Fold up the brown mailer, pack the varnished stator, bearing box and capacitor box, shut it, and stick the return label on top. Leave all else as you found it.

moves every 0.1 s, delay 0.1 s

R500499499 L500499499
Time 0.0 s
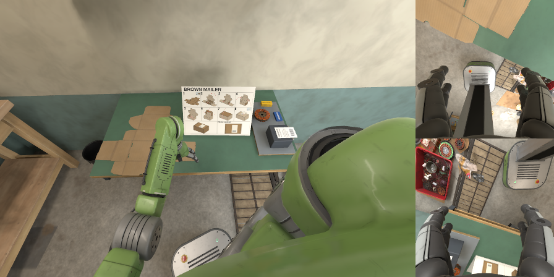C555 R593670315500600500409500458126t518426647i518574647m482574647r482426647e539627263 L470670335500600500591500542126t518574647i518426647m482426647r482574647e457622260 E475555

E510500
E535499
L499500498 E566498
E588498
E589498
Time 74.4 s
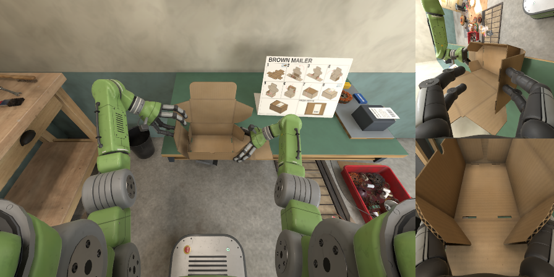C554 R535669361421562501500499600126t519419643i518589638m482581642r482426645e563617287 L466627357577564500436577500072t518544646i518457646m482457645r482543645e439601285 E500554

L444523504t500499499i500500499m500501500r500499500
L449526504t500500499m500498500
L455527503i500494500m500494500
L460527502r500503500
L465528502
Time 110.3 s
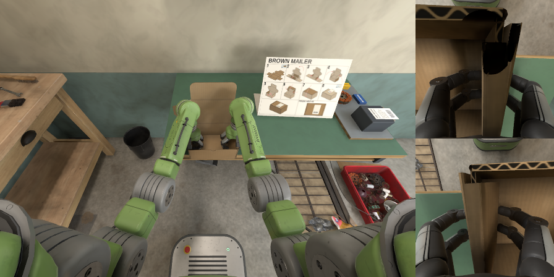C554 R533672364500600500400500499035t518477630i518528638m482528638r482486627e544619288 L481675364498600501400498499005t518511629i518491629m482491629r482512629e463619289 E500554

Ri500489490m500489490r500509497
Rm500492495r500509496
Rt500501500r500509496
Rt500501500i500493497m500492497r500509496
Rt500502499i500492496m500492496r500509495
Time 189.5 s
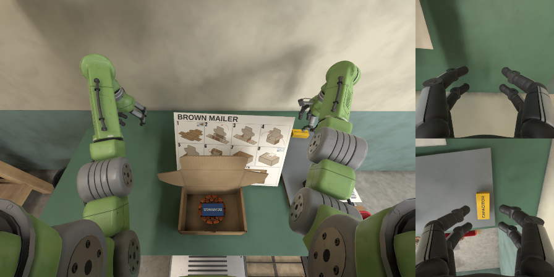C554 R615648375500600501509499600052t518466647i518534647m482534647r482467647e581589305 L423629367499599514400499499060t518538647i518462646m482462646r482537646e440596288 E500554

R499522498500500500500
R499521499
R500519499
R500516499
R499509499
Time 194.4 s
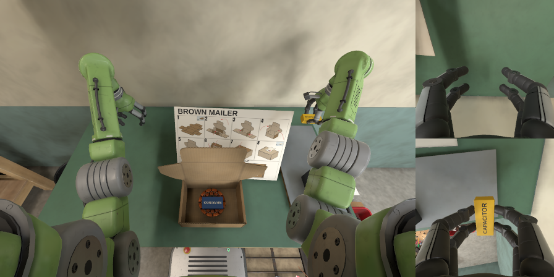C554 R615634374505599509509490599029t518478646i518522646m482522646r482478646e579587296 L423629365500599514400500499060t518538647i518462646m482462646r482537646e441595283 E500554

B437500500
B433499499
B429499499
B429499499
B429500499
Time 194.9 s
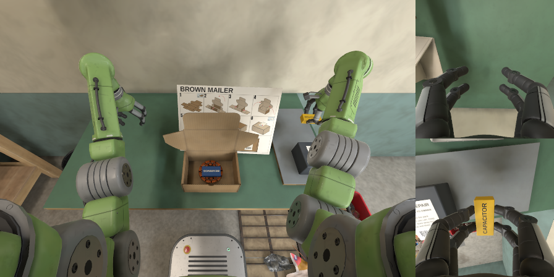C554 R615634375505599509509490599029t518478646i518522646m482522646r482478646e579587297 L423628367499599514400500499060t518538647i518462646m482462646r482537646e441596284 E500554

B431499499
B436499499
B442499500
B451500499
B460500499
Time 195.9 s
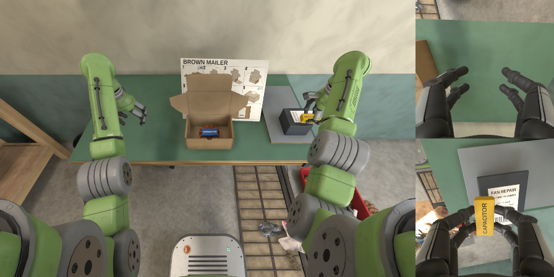C554 R615634376505599510509490599029t518478646i518522646m482522646r482478646e579587303 L423628368499599514400500499060t518538647i518462646m482462646r482537646e440596290 E500554

hold
hold
hold
hold
hold
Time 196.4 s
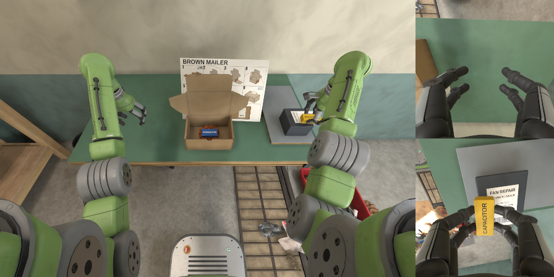C554 R615634375505599510509490599029t518478646i518522646m482522646r482478646e579587301 L423628367499599514400500499060t518538647i518462646m482462646r482537646e441596288 E500554

hold
R490500495501490498500
R480499489502479496500
R471499486502473495500
R467498488502473496500
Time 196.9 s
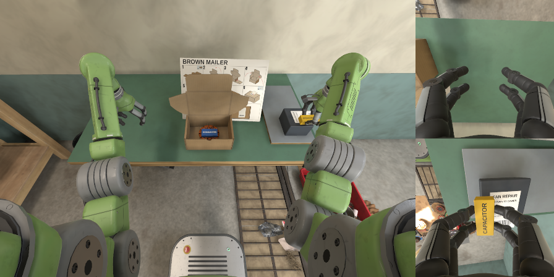C554 R610634372506599512491488599029t518478646i518522646m482522646r482478646e574593295 L423628367499599514400499499060t518538647i518462646m482462646r482537646e440596288 E500554

R463500490502473496500
R460501493502473496500
R457502494501472496500t500513495i500483495m500481493
R454501495501470496500
R447501496500468496500
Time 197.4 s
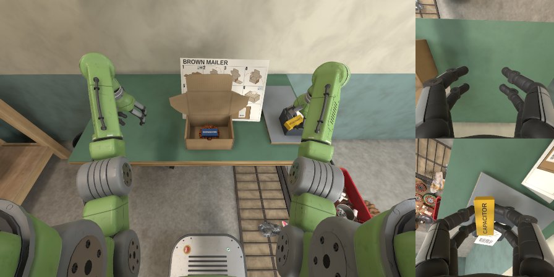C554 R591635369506598519445487583029t518478646i518523646m482522646r482478646e564601287 L423628367499599514400500499060t518538647i518462646m482462646r482537646e441596288 E500554

R441502497499467496500
R436502497499467496500
R434502498499467497500
R435501500497470498500
R437500503496474498500
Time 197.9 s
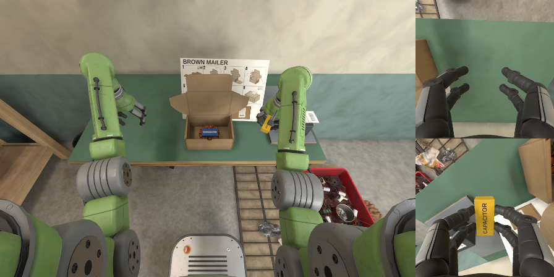C554 R560636368502598521408494539029t518478646i518523646m482523646r482478646e553604284 L423628367499599514400500499060t518538647i518462646m482462646r482537646e441596289 E500554

R437500508496478499500
R437500510495480499500
R442499510495483500500
R447499508495486500500
R453501506495492500500
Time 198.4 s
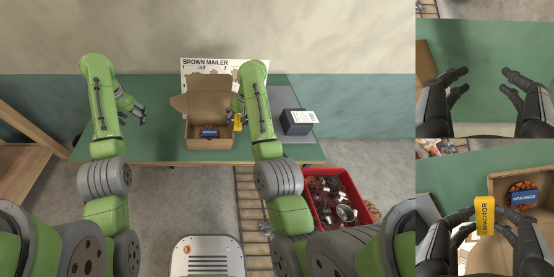C554 R529636372499599512400498504029t518478646i518523646m482523646r482478646e541598293 L423629367499599514400500499060t518538647i518462646m482462646r482537646e441596288 E500554

R457502504495497500500
R462504503495500500500
R466506502496500500500
R472507501496500499500
R478506500496500499500
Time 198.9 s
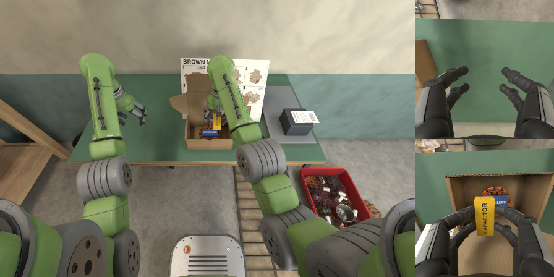C554 R509639374500600503400500500029t518478646i518523646m482523646r482478646e531591301 L423628367499599514400500499060t518538647i518462646m482462646r482537646e441596288 E500554

R488503499
R496501499
hold
hold
hold
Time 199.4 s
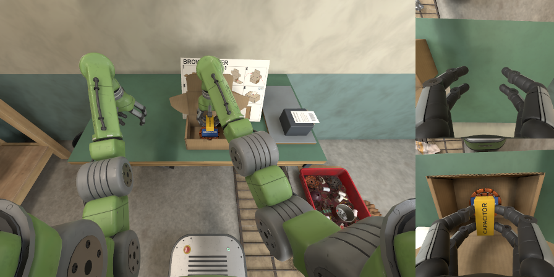C554 R504640375501600500400501500029t518478646i518523646m482523646r482478646e529590303 L423628367500599514400500499060t518538647i518462646m482462646r482537646e441596288 E500554

hold
R502499499
hold
R502499498
hold
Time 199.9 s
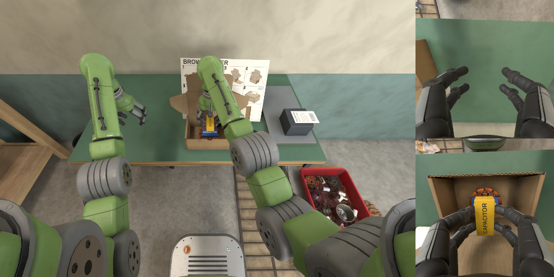C554 R504640375500600500400500500029t518478646i518523646m482523646r482478646e530590303 L423628367500599514400500499060t518538647i518462646m482462646r482537646e441596288 E500554

hold
hold
R500515500
R499529500
R499532499
R499522499
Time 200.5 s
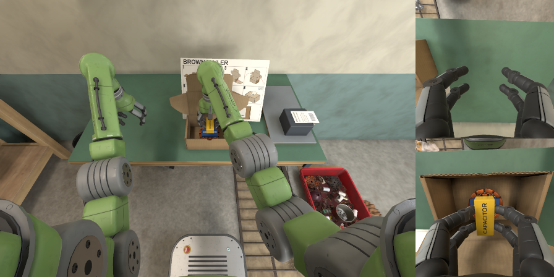C554 R504648375501600499400501500029t518478646i518523646m482523646r482478646e530595303 L423628367500599514400500499060t518538647i518462646m482462646r482537646e441596288 E500554

R500515499
R500510498
R501505499
R501502499
hold
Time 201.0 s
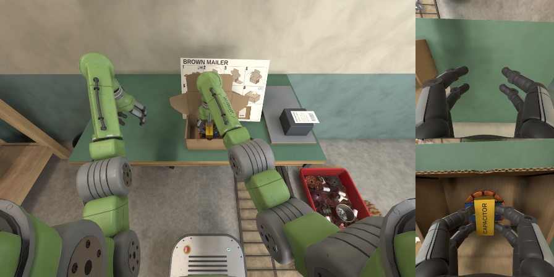C554 R503654375500600500400500500029t518478646i518523646m482523646r482478646e530598302 L423628367500599514400500499060t518538647i518462646m482462646r482537646e441596288 E500554

hold
hold
Rt500509497i500486496m500485495r500515495 L527493497501507492500t500497500i500503500m500503500r500497500
Rt500503499i500495499m500495499r500505499 L554487496502515483500t500495500i500505500m500505500r500495500e506493496
Rt500499500i500501500m500501500r500499500 L568483496503519478500t500495500e507493497
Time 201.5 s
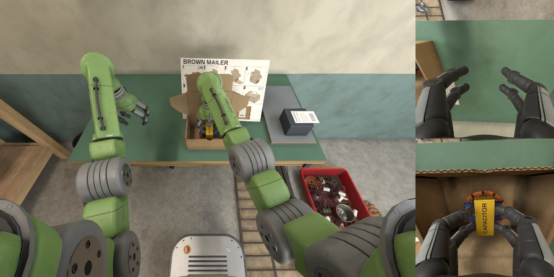C554 R504654375500600500400500500029t518478646i518523646m482523646r482478646e530598302 L434626366511598515401510509055t518535647i518465646m482464646r482535646e443594287 E500554

Rt500499500i500501500m500501500r500499500 L567485496502519478500t500495500i500505500m500505500r500495500e506497503
R501498499t500499500i500502500m500501500r500498500 L561485498502519478500t500497500e504497505
R501495499t500498500i500502500m500502500r500498500 L555486499502519477500t500489498i500515497m500515497r500485497
R501486499t500495500i500504500m500505500r500495500 L544486499502519477500t500498500i500502500m500502500r500498500
R501479498i500504500r500495500 L533488499501517477500
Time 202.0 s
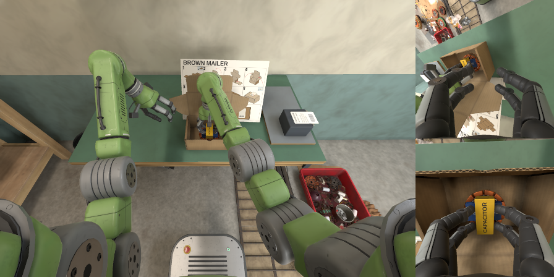C554 R504653375501600500400501500037t518474646i518527646m482527646r482474646e529597302 L464620365551586508420544540034t518526646i518476645m482475645r482524645e444593289 E500554

R501476497503500501500 L520488499497509480500t500504501
R502478496505500502500t500498500e502499496 L509488500491499483500t500502500e491493512
R504481494506500503500i500501500 L502488500484488487500
R507480493506499503500 L500488501479481489500r500501500e492498508
R513481491506495503500 L499487502477477491500
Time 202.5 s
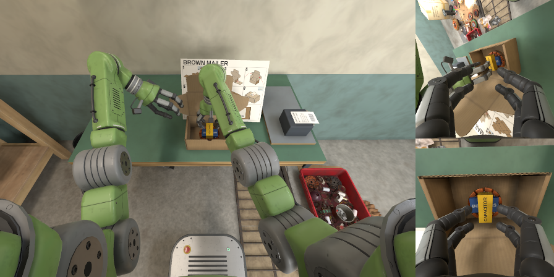C554 R504643374497600507400497500043t518470646i518530646m482530647r482470647e531596299 L469614366571570499433568529043t518530646i518471646m482471646r482529646e441589293 E500554

R521480491507490503500 L499488504476477491500
R542479491507483505500 L499487505476477491500
R563479491507478505500 L499489505476477492500
R580479491507475506500 L499488506476477492500
R586479491507474506500 L499488507476477492500
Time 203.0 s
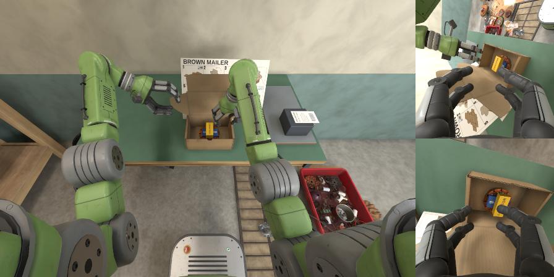C554 R528631370484597518406491469044t518470646i518530646m482530647r482470646e546601288 L468607369582557503447578466043t518530646i518471646m482471646r482530646e438584294 E500554

R578480492508474505500 L498490508476477491500
R562482494508475505500 L498491509476478491500
R538485498507475506500 L498491510476478491500
R517486502506475507500 L497491510476477492500
R506487507506475507500 L497493511476477492500
